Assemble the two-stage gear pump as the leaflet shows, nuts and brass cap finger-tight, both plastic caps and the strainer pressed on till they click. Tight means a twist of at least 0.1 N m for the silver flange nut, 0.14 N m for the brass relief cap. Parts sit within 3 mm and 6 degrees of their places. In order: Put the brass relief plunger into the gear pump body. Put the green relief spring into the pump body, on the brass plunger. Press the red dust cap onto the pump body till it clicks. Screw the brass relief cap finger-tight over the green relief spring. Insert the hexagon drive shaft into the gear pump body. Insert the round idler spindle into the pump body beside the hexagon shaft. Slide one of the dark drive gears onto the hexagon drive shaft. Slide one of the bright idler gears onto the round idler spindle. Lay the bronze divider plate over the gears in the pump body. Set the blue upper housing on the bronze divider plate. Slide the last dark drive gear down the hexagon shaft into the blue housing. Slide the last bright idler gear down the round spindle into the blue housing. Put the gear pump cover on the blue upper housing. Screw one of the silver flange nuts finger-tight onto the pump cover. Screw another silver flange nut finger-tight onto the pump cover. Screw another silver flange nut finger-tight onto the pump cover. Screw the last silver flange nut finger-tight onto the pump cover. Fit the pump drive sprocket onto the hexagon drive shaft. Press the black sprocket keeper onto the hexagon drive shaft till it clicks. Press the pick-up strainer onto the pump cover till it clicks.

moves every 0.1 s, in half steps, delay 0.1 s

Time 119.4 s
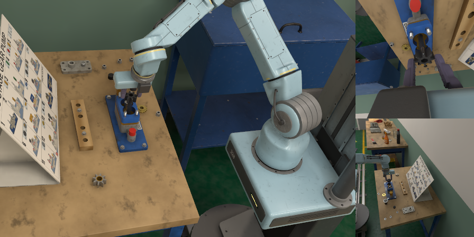C544 R512731508494598521404501471038e572652549

R500540500
R500540500
R500532500
R500522500
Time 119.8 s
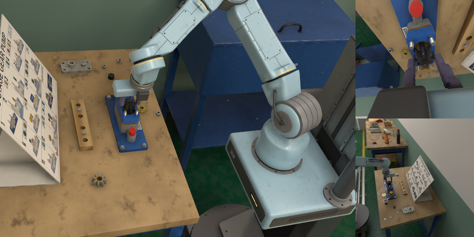C544 R512740508494598521404501471038e568656550

R502518500500502500500
R500518500
R500512500
hold
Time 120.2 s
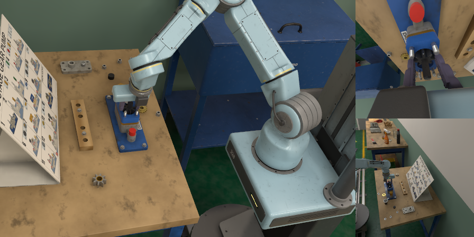C544 R512744508495598521404501472038e566659550

hold
hold
R500500500500500500510
R500500500500500500509
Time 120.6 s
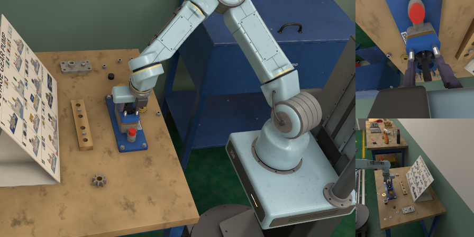C544 R512745508495598521404501472038e566659550

hold
hold
hold
hold
R502482500
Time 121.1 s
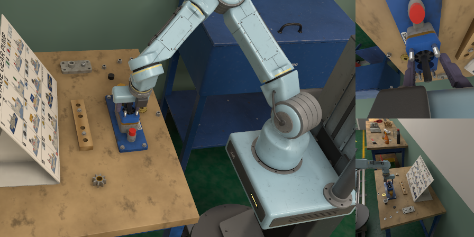C544 R512745508495598521404501472047e566659550

R502462500
R500442496e519472492
R497432486e517468486
R490448461496498498500
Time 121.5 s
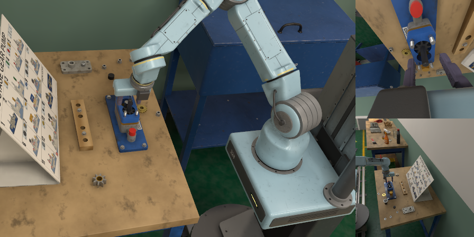C544 R512736507494598521404501472047e569655549

R484474430492498497500
R475492401490498497500
R471500383488498497500
R469512375486496495500
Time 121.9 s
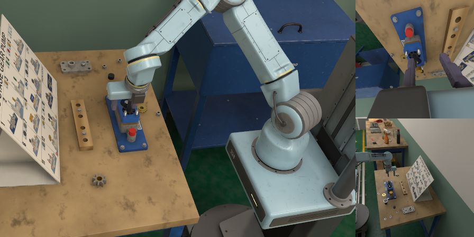C544 R508730491496599515404500470047e564654542

R469528375486496497500
R473554379488498497500e422564436
R474578389490498497500
R478590410490498497500
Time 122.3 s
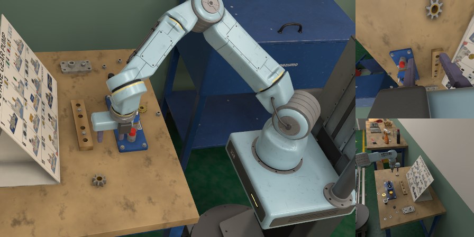C544 R502738464499600506405501468047e548663528

R484582432492500499500
R490560461496500500500
R494542475496500500500
R497522488
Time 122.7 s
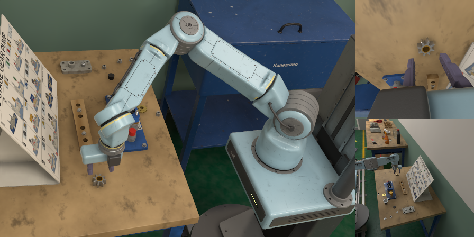C544 R499754451501600502405501467047e537677518

R499508494
hold
hold
hold
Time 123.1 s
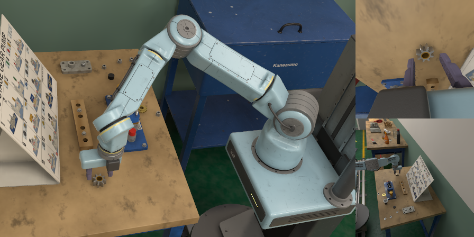C544 R499756450500600501405500468047e536679517

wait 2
R498508500
R498516500
R496520498
R496518498
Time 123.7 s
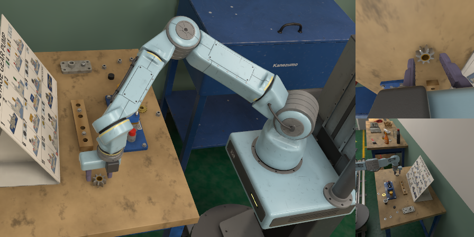C544 R498758450500600501405501468047e536680517

R496510500
R498504500
hold
R500500500500500500460
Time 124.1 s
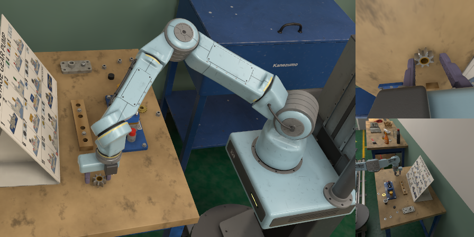C544 R498760449500600501405500468047e535682517

R500500502500500500460
R500500500500500500460
R500500500500500500463
hold
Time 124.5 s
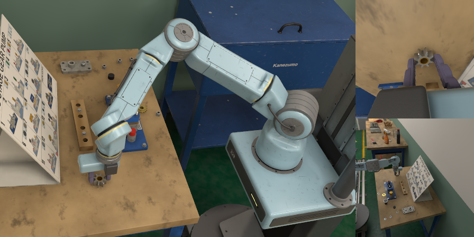C544 R498760449500600501405500468036e535682517

hold
hold
hold
R500482500
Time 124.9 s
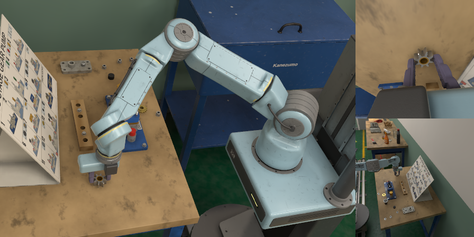C544 R498760449500600501405500468036e535682517

R500462500
R502432504
R503410512
R507398537e537440532
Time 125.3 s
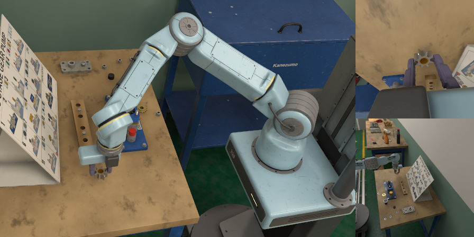C544 R498750450500600501405500468036e537677517

R510402565
R515416594
R521432614500502500500
R523462625
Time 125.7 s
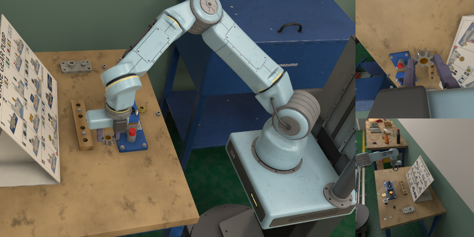C544 R500730466500600500405500468036e547664527

R522486627500502498500
R523500625500502498500
R523500625500504500500e567498577
R520500612e560500564
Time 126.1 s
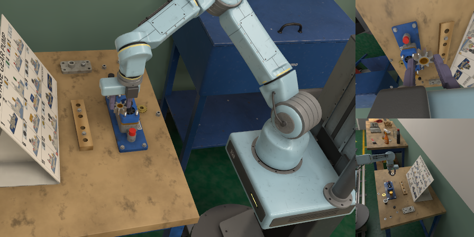C544 R506727493500600500405500470036e562658545

R515500594e552500549
R514500570
R510502547
R503504528
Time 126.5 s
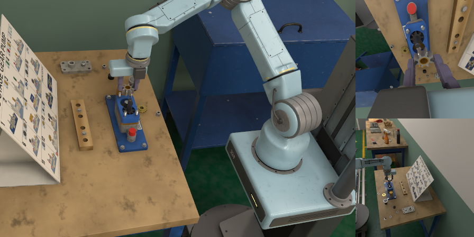C544 R509727512500600500404500471036e574658557

R503510516502502500500
R501530508
R500550502500500500500
R500552500
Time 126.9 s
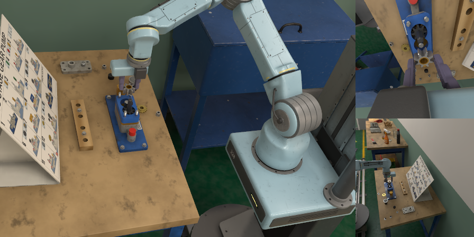C544 R510731515500600501404501471036e575659559

R500540500
R500524500
R500510500
hold
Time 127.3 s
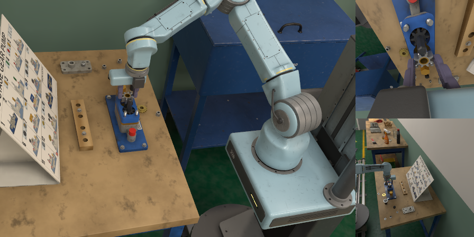C544 R510739515500600501404501471036e573664560

R500500500
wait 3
R500502500
R500506500
R500510500
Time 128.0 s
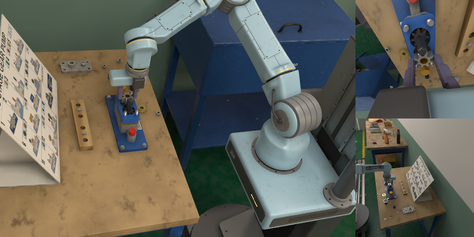C544 R510740515500600501404500471036e573664561

R500512500
R500514500
R500514500
R500516500
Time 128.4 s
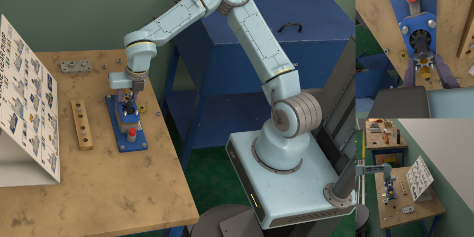C544 R510742515500600501404501471036e572666561

R500518500500502500500
R500512500
R500504500
hold
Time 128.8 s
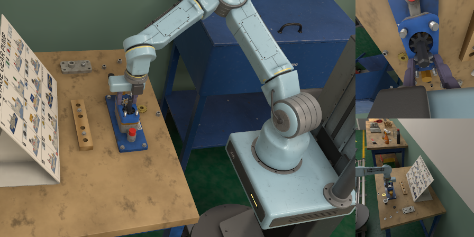C544 R510745515500600501404501472036e571668561

hold
R500500500500500500510
R500500500500500500509
hold
hold
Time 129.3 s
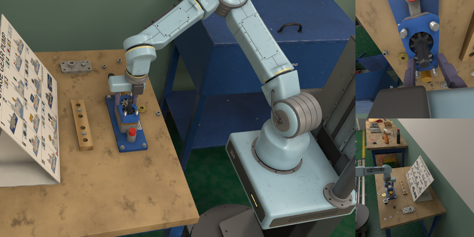C544 R510745515500600501404501472042e571668561

hold
hold
R502482500
R502466500
R502458500e512482497
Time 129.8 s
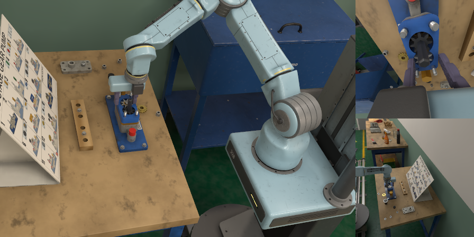C544 R510744515501600501404501472045e571667561

R498464502500502500521
R487480513498512498500
R471494527496526498500
R447500549494548499500
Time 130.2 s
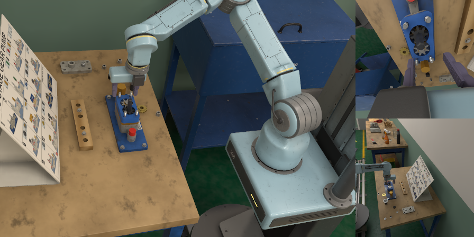C544 R509737516501600500403501475060e573664561

R428500566494566501500
R412500578492578501500
R406500584492584503500
R403500587492586503500
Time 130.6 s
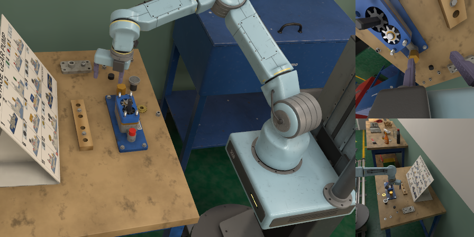C544 R494737529500600495402501520066e569669561

R404502585491586505500
R406502584493584507500
R414506578495576508500
R430524564497562508500
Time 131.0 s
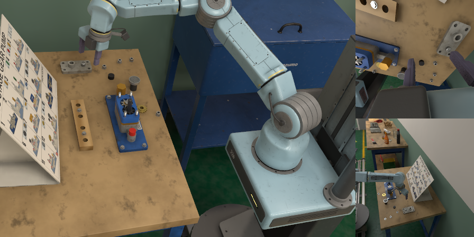C544 R474737548492599492434501575066e560678557

R445546549499548506500
R463566533500532504500
R476574520502520502500
R487562513502510502500
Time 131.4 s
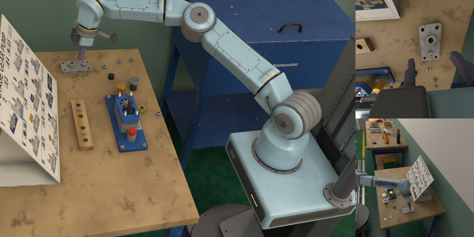C544 R462746559485599494465500594066e551690552

R493540505500504502500
R498520502
R500508500
hold
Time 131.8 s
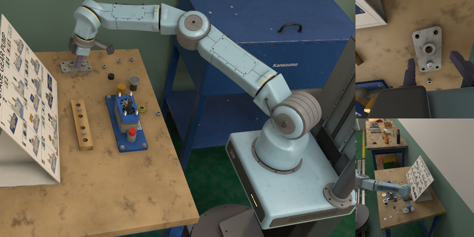C544 R460755561484599495470500595066e549696552

hold
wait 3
R498508500
R498516500
R500526500
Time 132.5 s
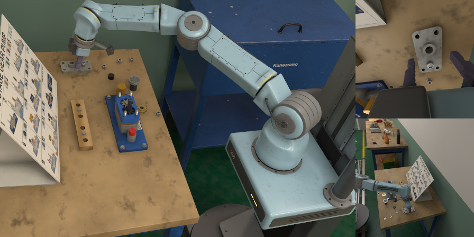C544 R460756561484599495470500595066e549697552

R500530500
R500528504
R500520504
R500510504
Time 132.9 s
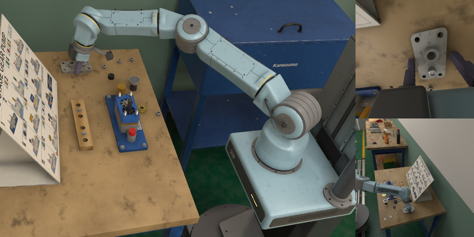C544 R460762561484599495470500595066e549700553

hold
hold
R500500500500500500460
R500500500500500500460
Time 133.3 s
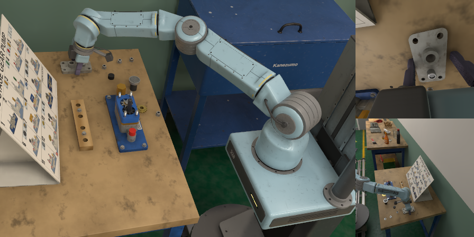C544 R460763561484599495470500595066e548701553

R500500500500500500460
R500500500500500500490
R500500500500500500490
R500500500500500500490
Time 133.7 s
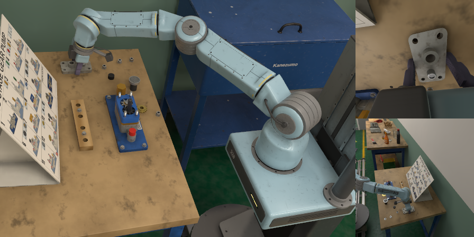C544 R460763561484599495470500595055e548701553

hold
hold
R500482500
R502460498500498500500
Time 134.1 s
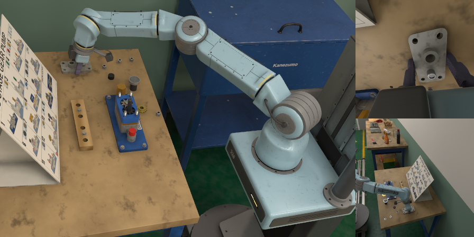C544 R460763561484599495470500595055e548701553

R511430489500490500500
R524410474500480500500
R546398454500462500500
R566402438500444500500e561418534
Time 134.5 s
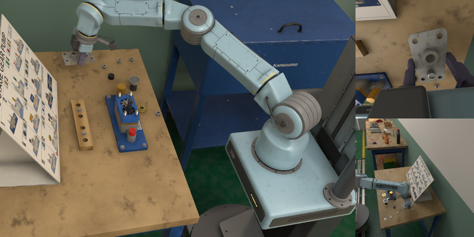C544 R464747557485599493460500591055e552692554

R581418425500432500500e567426534
R592432414500422500500e565434530
R597460409500418498500
R599484409500418498500
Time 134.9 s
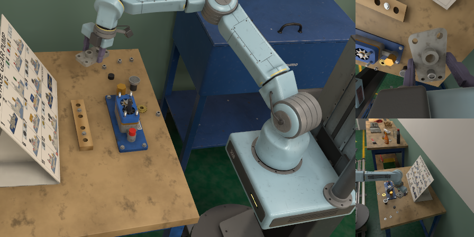C544 R482731541490599487419499559055e565675561

R597498411498420498500
R594498414498422500500
R586498422498428500500
R572498434500440500500
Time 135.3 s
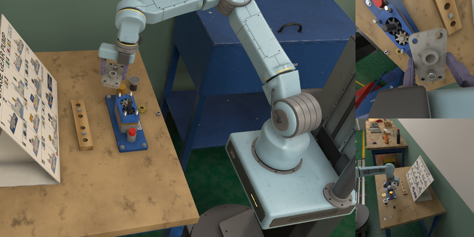C544 R502730522500599484400500504055e575668564

R553500453500456500500
R537500467498468500500
R520502480498482498500
R511506489500490500500
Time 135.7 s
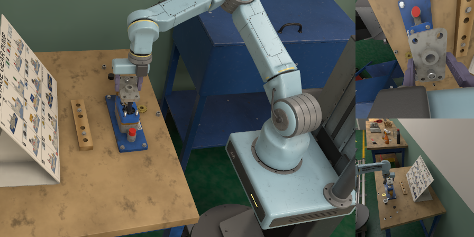C544 R512730513505599484403500474055e577666565

R505510494500496500500
R502510498
R500508498
hold
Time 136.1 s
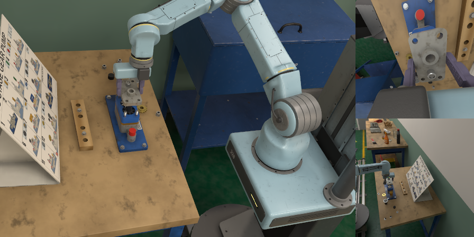C544 R513732511506599484404501472055e577666565

hold
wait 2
R500502500
R500506500
R500510500e497514508
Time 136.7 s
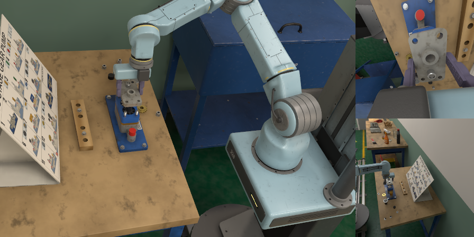C544 R513733511506599484404501472055e576667565

R500516500e497518510
R500524502e495516508
R500530500
R500524500
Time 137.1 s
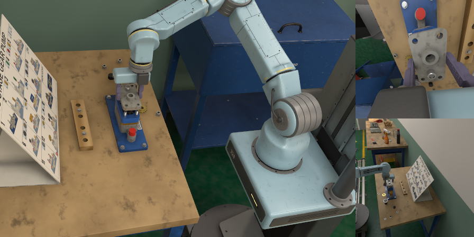C544 R513737511506599484404501472055e575670566

R502520500
R502520500
R500522500
R500520500
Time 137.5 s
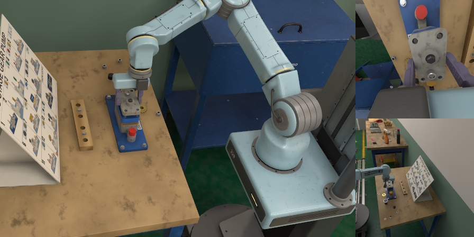C544 R513742511506599484404501472055e574673567

R500516500
hold
hold
hold
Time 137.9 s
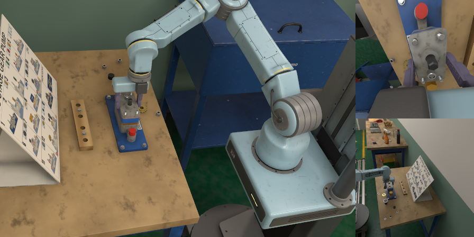C544 R513745511506599484404501472055e574674567

R500500500500500500510
R500500500500500500509
hold
hold
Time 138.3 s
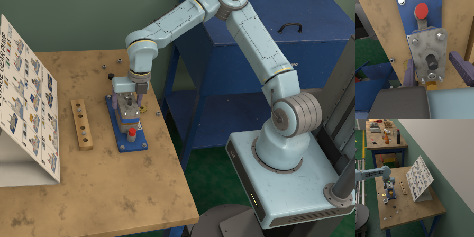C544 R513745511506599484404501472064e573674567

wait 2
R502482500
R502462502
R502440502
R504430502500500500460
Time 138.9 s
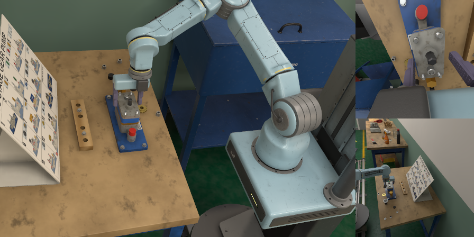C544 R514741511506599484404501472064e575672567

R515448507502500502460
R532472519508504503460
R557490533514508503467e557470513
R572500543518508504500e571470519
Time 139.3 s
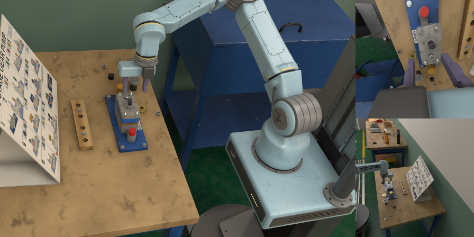C544 R517730514504599486404500473043e581664566

R572518543516508503500
R557538533512508503500
R536566521508506501500
R523588514506502501500
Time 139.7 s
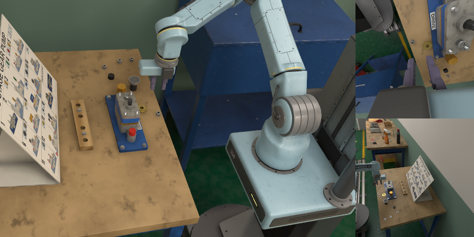C544 R531734522500600497402500479023e594660570

R511592507
R506582503502500500500e474550518
R502560500
R500538500
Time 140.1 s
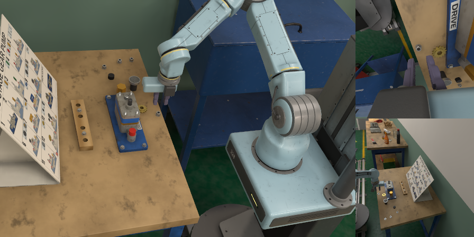C544 R535752524501600500402501480023e590668574

R500520502
R500510500
hold
hold
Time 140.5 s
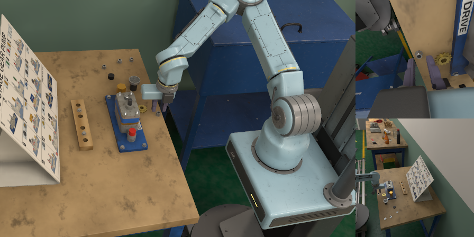C544 R535758524500600500402501480023e588672575

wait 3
R498508500
R498516500
R496520500
R496518500
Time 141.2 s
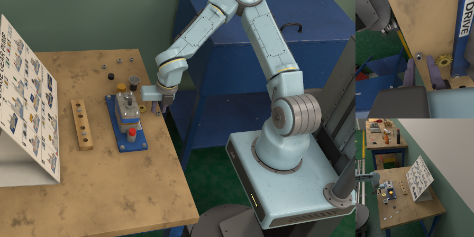C544 R535760524500600501402501480023e587673575

R496512500
hold
hold
R500500500500500500477
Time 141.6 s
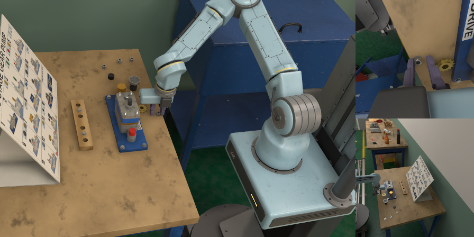C544 R534763524501600501402501480023e586675575

hold
hold
hold
hold
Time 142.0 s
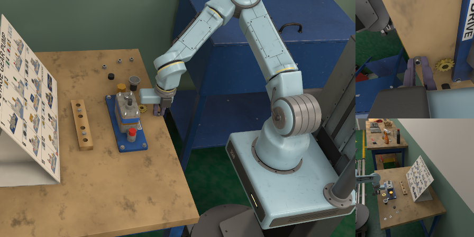C544 R534763524501600501402501480012e586675575

hold
hold
hold
R500482500
